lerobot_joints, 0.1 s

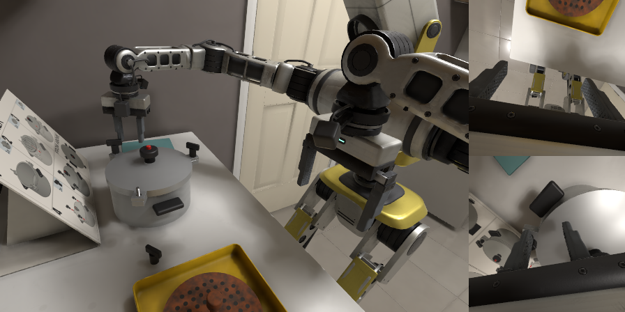R joints 103 56 -101 73 -83 92 -41, 513 -393 167, 1 0 -100, -85 52 -1, 45. L joints 105 42 -77 123 -68 102 -95, 320 130 254, 0 0 -100, 0 -100 0, 110. Torso joints 324. Base. Camera 638 317 501, -49 -72 -49, -85 52 7
{"right_j1.pos": 102.5, "right_j2.pos": 55.5, "right_j3.pos": -100.6, "right_j4.pos": 73.0, "right_j5.pos": -83.4, "right_j6.pos": 91.6, "right_j7.pos": -41.5, "right_grip.pos": 41, "left_j1.pos": 105.2, "left_j2.pos": 42.0, "left_j3.pos": -77.4, "left_j4.pos": 122.8, "left_j5.pos": -67.7, "left_j6.pos": 102.4, "left_j7.pos": -95.4, "left_grip.pos": 100, "t1.pos": 324.1, "forward.pos": 0.0, "left.pos": 0.0, "turn_left.pos": 0.0}

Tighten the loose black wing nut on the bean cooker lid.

{"right_j1.pos": 102.2, "right_j2.pos": 51.6, "right_j3.pos": -100.7, "right_j4.pos": 71.7, "right_j5.pos": -82.2, "right_j6.pos": 91.3, "right_j7.pos": -43.4, "right_grip.pos": 41, "left_j1.pos": 105.2, "left_j2.pos": 42.0, "left_j3.pos": -77.3, "left_j4.pos": 122.7, "left_j5.pos": -67.7, "left_j6.pos": 102.5, "left_j7.pos": -95.5, "left_grip.pos": 100, "t1.pos": 323.6, "forward.pos": 0.0, "left.pos": 0.0, "turn_left.pos": 0.0}
